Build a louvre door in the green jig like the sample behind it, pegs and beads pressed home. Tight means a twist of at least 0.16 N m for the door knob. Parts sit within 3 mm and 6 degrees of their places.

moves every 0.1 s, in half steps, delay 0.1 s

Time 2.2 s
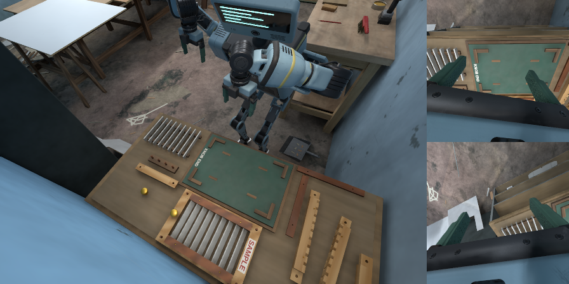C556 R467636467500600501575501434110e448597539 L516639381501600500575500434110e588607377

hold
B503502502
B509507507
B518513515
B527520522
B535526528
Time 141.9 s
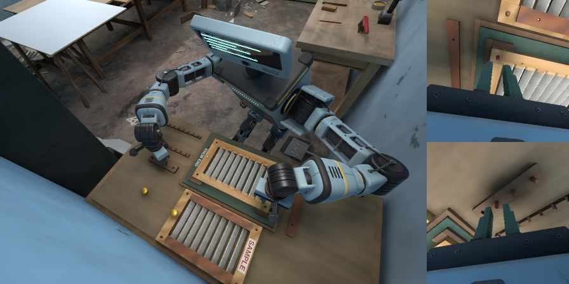C556 R432689352500600501437499578020e438641428 L538677298501600500412501547020e613636307

R500522497499500502500
R501526498500500503500
R501520498500500503500
R501512498
hold
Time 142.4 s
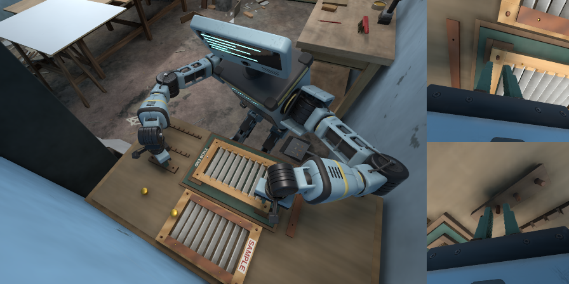C556 R432694351498600500437499578020e437644428 L538677298501600500412501547020e613636307

hold
hold
R500500500500500500480
hold
hold
hold
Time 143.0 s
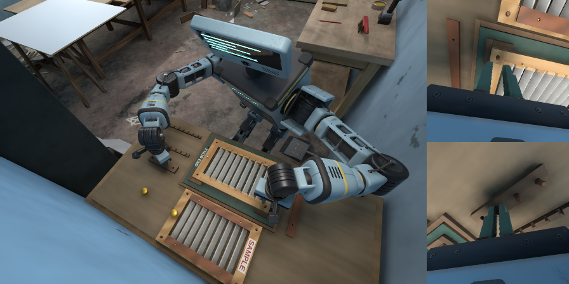C556 R432694351498600500437499578006e437644428 L538677298501600500412501547020e613636307

R500488500
R500468500
R513450506
R537444515
R565446525
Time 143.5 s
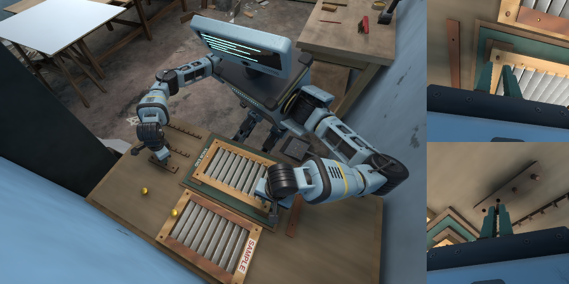C556 R434686352498600500437499578006e438641428 L538677298501600500412501547020e613636307

R593460536e488470527
R611472545500500497500
R616482548
R619488548
R616498548503500497500
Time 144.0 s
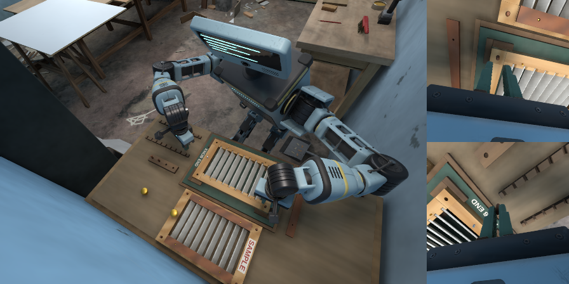C556 R461677363498600499437499578006e434634435 L538677298501600500412501547020e613636307

R616504548
R615510547
R600518539
R572524529
R543522517503500497500
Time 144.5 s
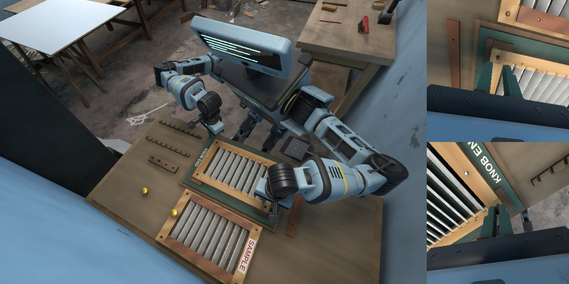C556 R489680375499600500437499577006e437632432 L538677298501600500412501547020e613636307

R518512507
hold
R500500500
hold
R498502499
R495504496499500502500
R492506494
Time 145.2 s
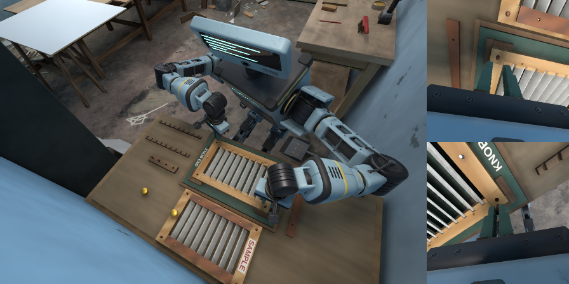C556 R493682377500600501437499577006e438633430 L538677298501600500412501547020e613636307

R494506492497500500500
R497508495
R498510499
R499512502
R500512500
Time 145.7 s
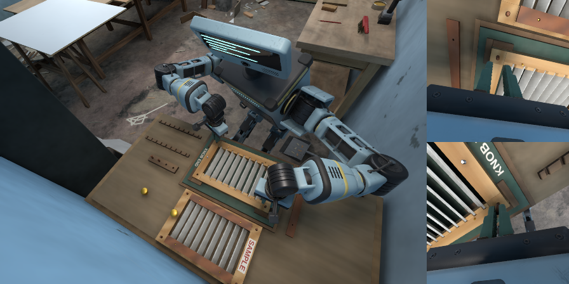C556 R492684376499600499437500578006e437635430 L538677298501600500412501547020e613636307

R500510500
R500510500
R500510500
R500510500
R500510500e501500498
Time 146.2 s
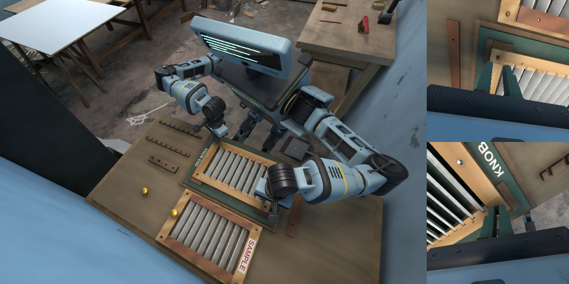C556 R492687376499600500437500578006e437636430 L538677298501600500412501547020e613636307

R500510500e500498500
hold
hold
hold
hold
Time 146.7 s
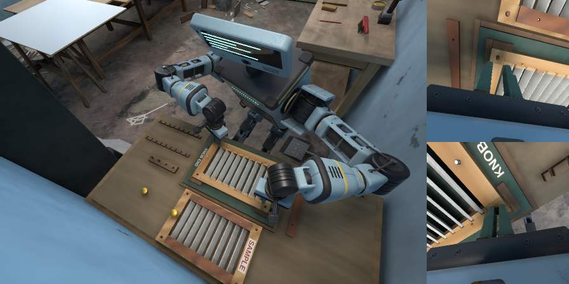C556 R492689376499600500437500577006e437636430 L538677298501600500412501547020e613635307

hold
R500500500500500500510
R500500500500500500509
hold
R500492500
R500480500503500500500
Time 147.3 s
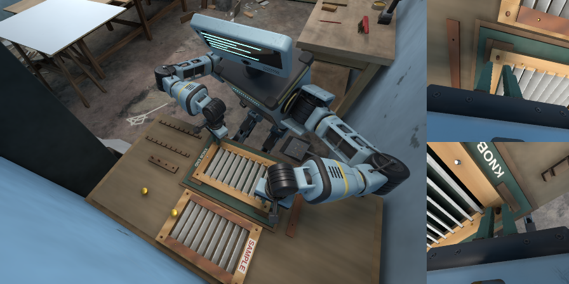C556 R492689376499600500437500577015e437636430 L538677298501600500412501547020e613635307

R500478500
hold
hold
R500500500500500500485
hold
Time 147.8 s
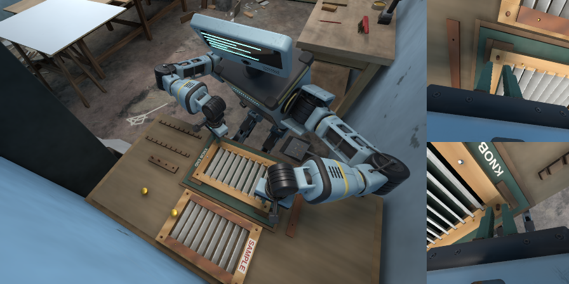C556 R492686376499600501437499577015e438635430 L538677298501600500412501547020e613635307

hold
hold
hold
R500504500
R500508500
R500514500
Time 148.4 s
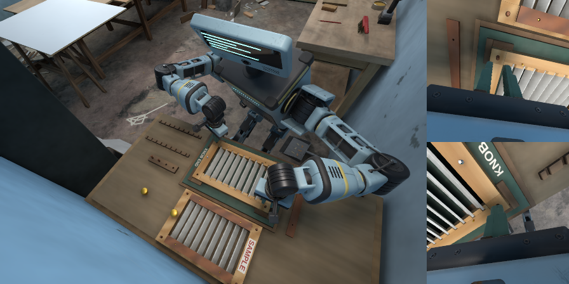C556 R492686376499600501437499577000e438635430 L538677298501600500412501547020e613635307

R500518500
R499526502
R499534502
R499536502
hold
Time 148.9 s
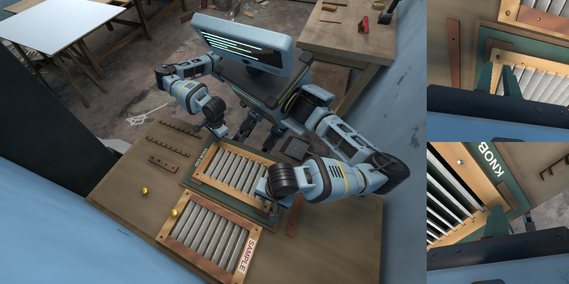C556 R492687376499600500437500578000e437635430 L538677299501600500412501547020e613635307

R500522500
R500502500
R500494500
R500492500
hold
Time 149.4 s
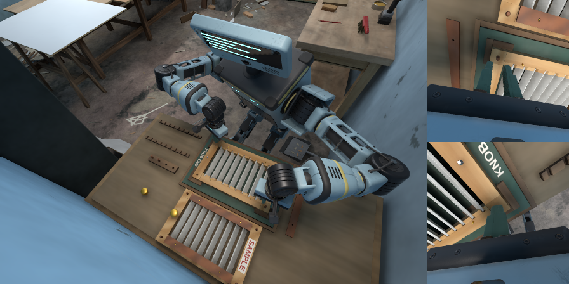C556 R492687375499600501437499577000e438635430 L538677298501600500412501547020e613635307

hold
R500498500500500500520
R500494500
R499486502
R489466507
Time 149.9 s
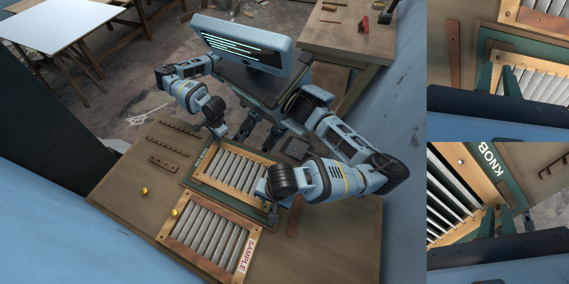C556 R492685376499600501437499577019e438635430 L538677298501600500412501547020e613635307

R473448517
R445442538
R420444555
R404454565
R400466567500500500500
